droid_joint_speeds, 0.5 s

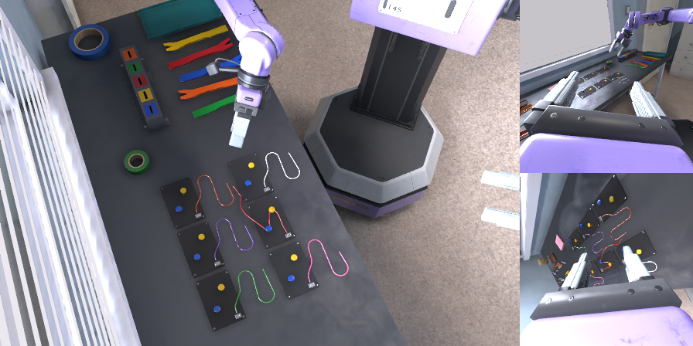R joints 102 69 82 117 -92 -81 -31, 569 -287 174, 60 -4 -80, -77 -31 -56, 60. L joints 133 51 20 83 63 -90 71, 560 243 268, 12 -99 -7, -94 -9 -33, 94. Torso joints 655. Camera 1125 -2 1233, -41 -17 -90, -38 93 0

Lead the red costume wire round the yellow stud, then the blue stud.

done
